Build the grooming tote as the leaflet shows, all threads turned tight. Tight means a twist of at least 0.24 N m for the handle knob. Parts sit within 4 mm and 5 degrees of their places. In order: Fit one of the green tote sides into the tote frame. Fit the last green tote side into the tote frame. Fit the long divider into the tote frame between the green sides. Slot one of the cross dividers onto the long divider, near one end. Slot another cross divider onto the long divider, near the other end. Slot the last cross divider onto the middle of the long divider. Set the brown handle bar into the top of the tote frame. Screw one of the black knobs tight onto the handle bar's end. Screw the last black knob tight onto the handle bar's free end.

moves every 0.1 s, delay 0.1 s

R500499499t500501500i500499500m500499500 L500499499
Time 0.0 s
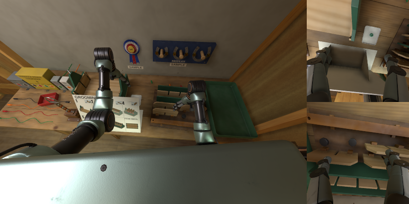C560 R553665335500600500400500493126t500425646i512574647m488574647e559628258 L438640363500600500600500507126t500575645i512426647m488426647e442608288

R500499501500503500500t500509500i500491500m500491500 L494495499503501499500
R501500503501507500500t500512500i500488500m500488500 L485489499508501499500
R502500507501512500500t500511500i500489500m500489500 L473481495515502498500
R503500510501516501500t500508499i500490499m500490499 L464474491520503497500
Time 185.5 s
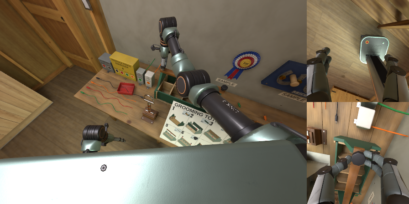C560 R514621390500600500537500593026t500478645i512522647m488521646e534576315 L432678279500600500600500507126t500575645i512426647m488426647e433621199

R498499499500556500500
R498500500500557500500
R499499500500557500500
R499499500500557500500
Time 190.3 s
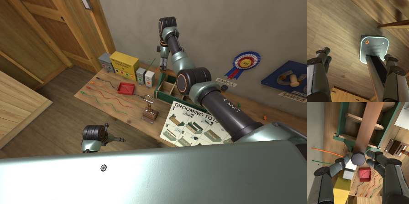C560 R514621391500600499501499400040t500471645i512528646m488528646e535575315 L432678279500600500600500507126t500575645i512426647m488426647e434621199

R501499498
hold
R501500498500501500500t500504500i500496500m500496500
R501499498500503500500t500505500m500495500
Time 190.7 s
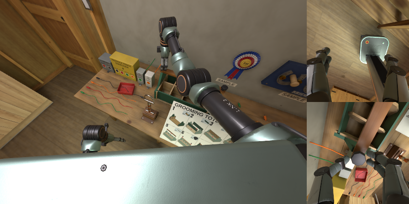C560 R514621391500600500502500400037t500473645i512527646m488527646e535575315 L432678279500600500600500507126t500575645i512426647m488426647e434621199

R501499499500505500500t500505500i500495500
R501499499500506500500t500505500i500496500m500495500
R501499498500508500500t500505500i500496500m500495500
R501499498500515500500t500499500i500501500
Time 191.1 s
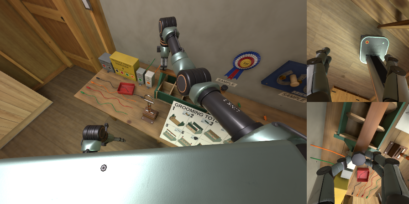C560 R514621391500600500491500400029t500476646i512523647m488523647e535575315 L432678279500600500600500507126t500575645i512426647m488426647e434621199

R501499498500525500500t500506498i500496499m500496499
R501499498500539500500t500513495i500491497m500492497
R501499498500551500500t500516495i500489497m500490497
R501499498500557500500t500515495m500490497
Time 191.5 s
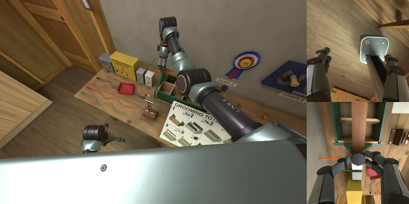C560 R514621391500600499437500422027t500477645i512522646m488522646e535575315 L432678279500600500600500507126t500575645i512426647m488426647e434621199

R501499497500557500500t500516495i500489497m500490497
R501499497500557500500m500489497
R500499497500557500500t500516494
R500499497500557500500t500517494i500488497m500488496
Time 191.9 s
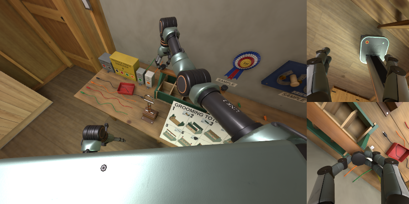C560 R514621391500600500402500481027t500478645i512522646m488522646e535576315 L432678279500600500600500507126t500575645i512426647m488426647e434621199

R500499497500558500500
R499499497500557500500
R499499497500557500500
R499499497500557500500
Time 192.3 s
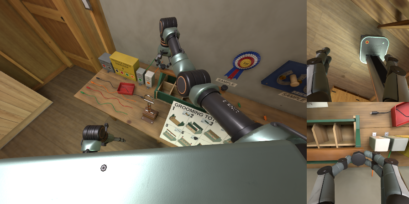C560 R514621391500600500425500566027t500478645i512522646m488522646e535576315 L432678279500600500600500507126t500575645i512426647m488426647e434621199

R498499497500557500500
R498499498500557500500
R498499498500557500500
R498499498500556500500
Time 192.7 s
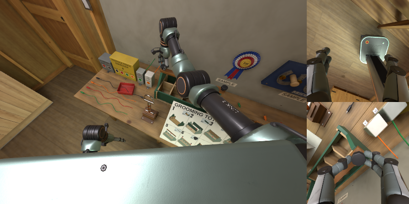C560 R514621390500600500498500600027t500478645i512522646m488522646e534577315 L432678279500600500600500507126t500575645i512426647m488426647e433621199

R498499499500556500500
R498499499500556500500
R498499499500557500500
R499499500500557500500
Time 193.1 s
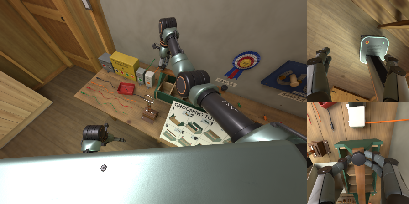C560 R514621391500600500570500572027t500478645i512522646m488522646e534576315 L432678279500600500600500507126t500575645i512426647m488426647e433621199

R499499500500557500500
R499499500500558500500
R499499500500557500500
R500499500500557500500
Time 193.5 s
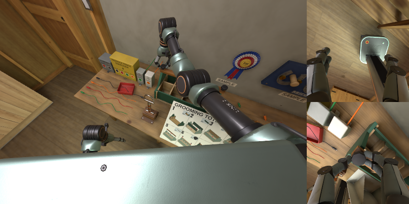C560 R513621391500600500600500499027t500478645i512522646m488522646e534575315 L432678279500600500600500507126t500575645i512426647m488426647e434621199

R500499500500557500500
R501499500500558500500
R501499500500556500500
R501499500500549500500
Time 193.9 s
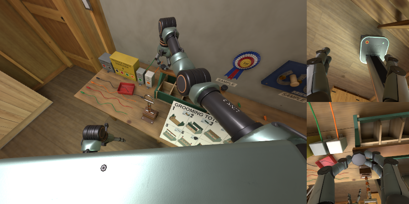C560 R514621391500600499570500428027t500478645i512522646m488522646e535575315 L432678279500600500600500507126t500575645i512426647m488426647e434621199

R501499499500537500500
R501499499500522500500
R501499499500509500500
hold
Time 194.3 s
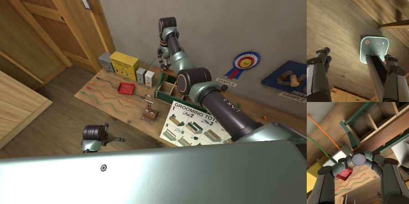C560 R514621391500600499548499412027t500478645i512522646m488522646e535574316 L432678279500600500600500507126t500575645i512426647m488426647e434621199

hold
R501499499501497500500t500512496i500490497m500490497
R500499498501493500500t500504499i500497499m500497499
R500499498500485500500t500499500i500501500m500501500
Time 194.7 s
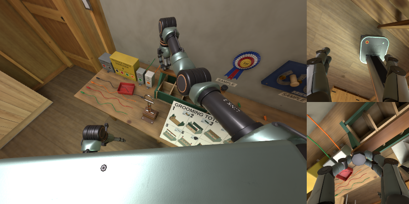C560 R514621391500600500553500415028t500477645i512523647m488522646e535575315 L432678279500600500600500507126t500575645i512426647m488426647e434621199

R500499499500475500500t500498500i500502500m500502500
R500499499500460500500t500497500i500503500m500503500
R500499498500449500500t500496500i500504500m500504500
R501499498500444500500t500495500i500504500m500505500
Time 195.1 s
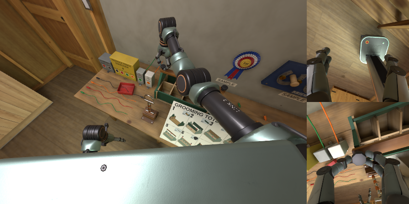C560 R513621391500600500591499459035t500474646i512527647m488526647e534575315 L432678279500600500600500507126t500575645i512426647m488426647e434621199

R501499498500443500500i500502500
R501499497500442500500m500502500
R500499497500442501500
R501499497500442501500
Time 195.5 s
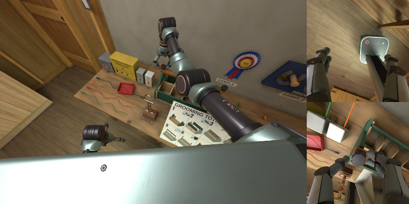C560 R513621391500600500596500529040t500471645i512529647m488529647e534576315 L432678279500600500600500507126t500575645i512426647m488426647e434621199

R501499498500443500500
R501499498500443500500
R501499498500442500500
R502499498500443500500
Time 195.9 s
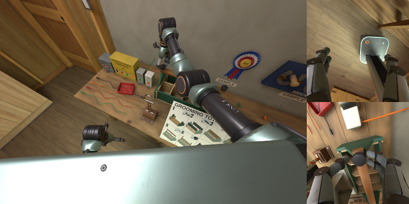C560 R513621390500600500535500594041t500471645i512529647m488529647e534576315 L432678279500600500600500507126t500575645i512426647m488426647e434621199

R502499498500443500500
R502499498500442500500
R502499499500442500500
R502499499500442500500
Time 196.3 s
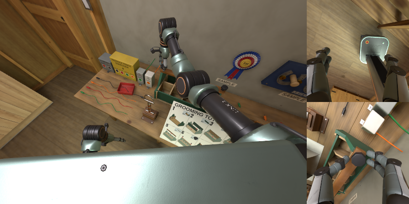C560 R514622390500600500465500594041t500471645i512529647m488529647e534577314 L432678279500600500600500507126t500575645i512426647m488426647e434621199

R501498499500442501500
R501499499500442501500
R501499499500443500500
R501499499500442500500
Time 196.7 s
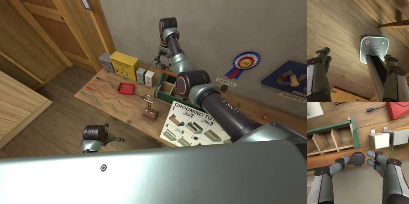C560 R514621391500600500404500529041t500471645i512529647m488529647e535576315 L432678279500600500600500507126t500575645i512426647m488426647e434621199

R501499499500441500500
R501499499500442500500
R501499499500443500500
R500498500500443500500
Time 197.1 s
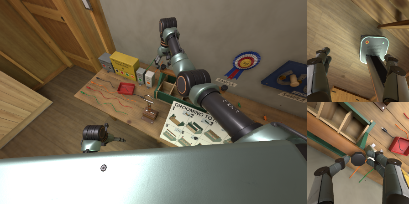C560 R514622391500600499413500450041t500471645i512529647m488529647e535576315 L432678279500600500600500507126t500575645i512426647m488426647e434621199

R500498500500442500500
R500499499500442501500
R500500498500444501500
R500499499500451500500
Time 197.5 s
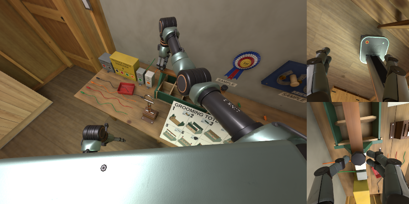C560 R514621391500600499467499406041t500471645i512529647m488529647e535575315 L432678279500600500600500507126t500575645i512426647m488426647e434621199

R500499499501463500500
R500499498501479500500
R501499498500491500500
hold
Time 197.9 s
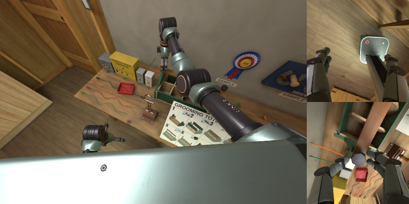C560 R514621391500600500502500400041t500471645i512529647m488529647e535575315 L432678279500600500600500507126t500575645i512426647m488426647e434621199

hold
R501499498500503500500t500504500i500496500m500496500
R501499498500505500500t500505500i500495500m500495500
R501499498500506500500t500505500i500495500m500495500
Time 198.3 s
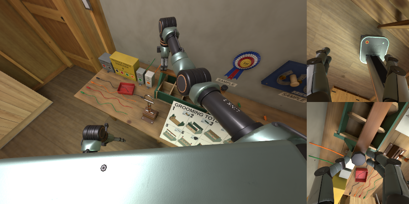C560 R514621391500600499499499400035t500474645i512526647m488526647e535575315 L432678279500600500600500507126t500575645i512426647m488426647e434621199

R500499499500508500500t500505500i500495500m500495500
R501499499500516500500t500502500i500495500m500495500
R501499498500526500500t500499500i500499500m500495500
R501499498501539500500t500504499i500497499m500497499
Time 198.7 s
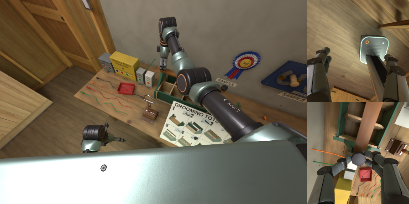C560 R514621391500600499470499405030t500475646i512523647m488522647e535575316 L432678279500600500600500507126t500575645i512426647m488426647e434621199

R501499498501550500500t500512496i500493497m500493497
R501499498500555500500t500515495i500491497m500492497
R501499498500557500500
R501499498500557500500i500491498m500492498
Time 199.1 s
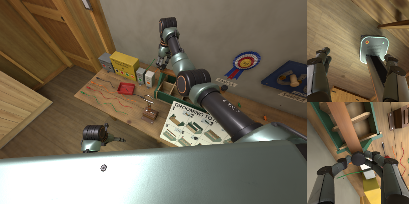C560 R514621391500600500417500444027t500477645i512522646m488522646e535576315 L432678279500600500600500507126t500575645i512426647m488426647e434621199

R500499497500557500500
R500499497500557500500
R500499497500558500500
R500499497500557500500t500514495i500490497m500491497
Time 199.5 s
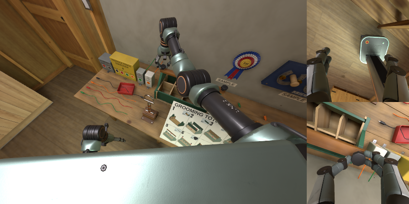C560 R514621391500600500405500531027t500477645i512522646m488522646e535576315 L432678279500600500600500507126t500575645i512426647m488426647e434621199

R499499497500557500500t500513496i500491497m500492498
R499499497500558500500
R499499497500558500500t500514495i500490497m500491497
R499499498500558500500t500516495i500488497m500489497
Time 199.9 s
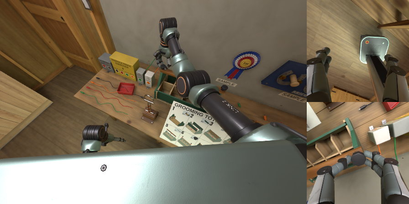C560 R514622390500600500458500591027t500478645i512522646m488522646e534577314 L432678279500600500600500507126t500575645i512426647m488426647e434621199

R498499498500557500500t500517494i500487496m500488496
R498499498500556500500
R498499499500558500500
R498499499500558500500
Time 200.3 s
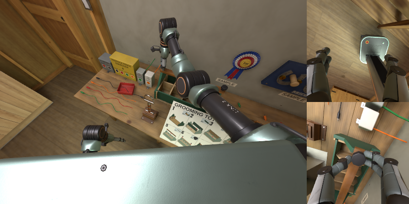C560 R514622390500600500527500596027t500478645i512522646m488522646e534576315 L432678279500600500600500507126t500575645i512426647m488426647e433621199

R498499499500557500500
R499499500500557500500
R499499500500557500500
R499499500500558500500
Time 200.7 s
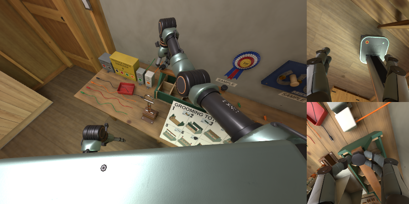C560 R513622391500600500588500548026t500478645i512522646m488522646e534576315 L432678279500600500600500507126t500575645i512426647m488426647e434621199

R499499500500557500500
R500499500500558500500
R500499500500558500500
R500499500500557500500
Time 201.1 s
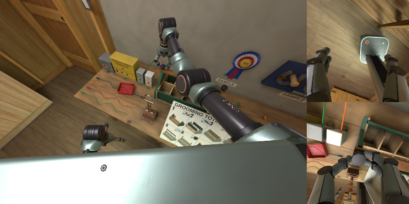C560 R513622391500600499595500469026t500478645i512522646m488522646e534575315 L432678279500600500600500507126t500575645i512426647m488426647e434621199

R501499500501556499500t500515495m500489497
R501499499501549499500t500516494i500486496m500487496
R501499499500537500500t500514495i500488497m500489497
R501499499500522501500t500512496i500490497m500491497
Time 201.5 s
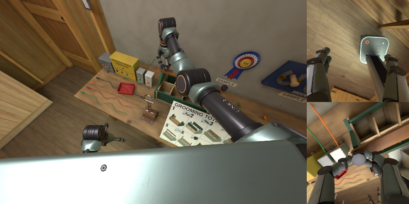C560 R514622391500600499551499414027t500478645i512522647m488522646e535575315 L432678279500600500600500507126t500575645i512426647m488426647e434621199

Rt500511496
hold
hold
R500499499500497500500t500506498i500495499m500496499
R500499499500493500500t500501500i500500501m500500501
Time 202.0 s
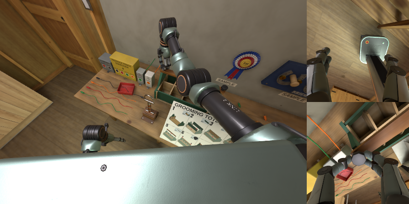C560 R514622391500600500549500413027t500478645i512523647m488522646e535575315 L432678279500600500600500507126t500575645i512426647m488426647e434621199

R500499499500485500500t500499500i500502500m500502500
R500499498500475500500t500497500i500502500m500503500
R500500498500461500500t500496499i500503499m500504499
R500499498500450500500t500495500i500504500m500505500
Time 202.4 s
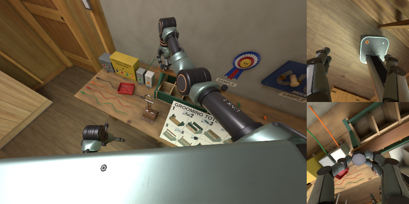C560 R513622391500600499575499434033t500475645i512526647m488525646e535575315 L432678279500600500600500507126t500575645i512426647m488426647e434621199

R500499498500444500500t500496500i500503500m500503500
R501498498500443500500
R501499498500444501500
R501499497500444501500
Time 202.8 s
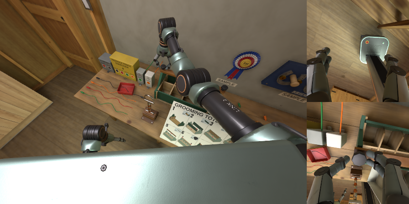C560 R513622391500600499600500508039t500471645i512528647m488528646e534575315 L432678279500600500600500507126t500575645i512426647m488426647e434621199

R501500497500444500500
R501499498500444500500
R501498498500442500500
R502498498500443501500
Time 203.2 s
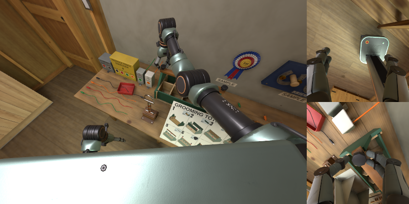C560 R513622391500600499571500570040t500471645i512528647m488528646e534576315 L432678279500600500600500507126t500575645i512426647m488426647e434621199

R502500498500443501500
R502499498500443500500
R501499498500442500500
R501499498500442500500
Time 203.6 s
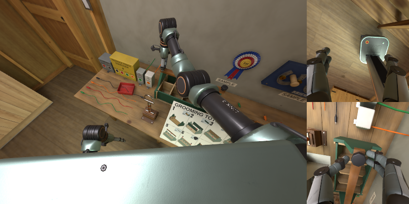C560 R514622390500600500499500600040t500471645i512528647m488528646e534577314 L432678279500600500600500507126t500575645i512426647m488426647e434621199

R502499499500444500500
R502499499500444500500
R502499499500444501500
R501499499500442501500
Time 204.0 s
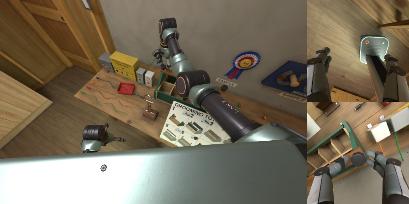C560 R514622390500600500421500561040t500471645i512528647m488528646e535577315 L432678279500600500600500507126t500575645i512426647m488426647e434621199

R501499499500443500500
R500499499500443500500
R500499499500444500500
R501498500500444500500
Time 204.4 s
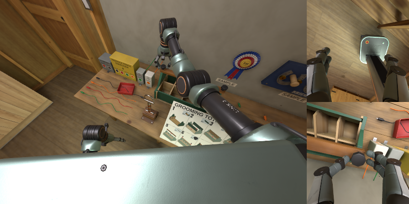C560 R514622391500600499401500486040t500471645i512528647m488528646e535576315 L432678279500600500600500507126t500575645i512426647m488426647e434621199

R501498500500442500500
R501499499500443501500
R500500499500443501500
R500499499500445500500
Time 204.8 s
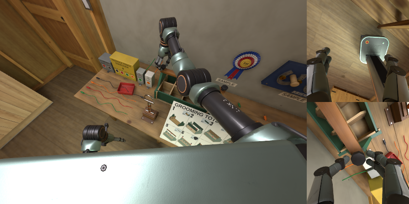C560 R514622391500600499434499425040t500471645i512528647m488528646e535575315 L432678279500600500600500507126t500575645i512426647m488426647e434621199

R500498499500452500500
R500499498500462500500
R500499498501478500500
hold
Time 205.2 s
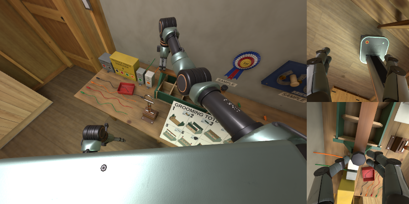C560 R514622391500600500492500400040t500471645i512528647m488528646e535575315 L432678279500600500600500507126t500575645i512426647m488426647e434621199

R501499499500499500500
hold
hold
R501499498500502500500t500503500i500495500m500496500
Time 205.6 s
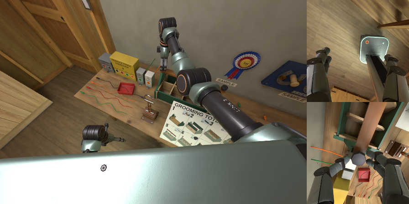C560 R514622391500600499493499400040t500471645i512528647m488528646e535575315 L432678279500600500600500507126t500575645i512426647m488426647e434621199

R501499498500505500500t500504500m500495500
R501499498500506500500t500504500i500494500
R500499498500508500500t500504500i500494500m500495500
R501498499500515500500t500504500i500494500m500495500
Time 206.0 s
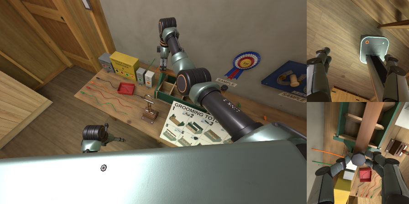C560 R514622391500600499485499401031t500475645i512523647m488523647e535575315 L432678279500600500600500507126t500575645i512426647m488426647e434621199

R501499499501526500500t500499500i500500499
R501499499501540500500t500505499i500495498m500497499
R501499498500551500500t500514495i500487495m500489496
R501499498500556500500t500524490i500481493m500482493
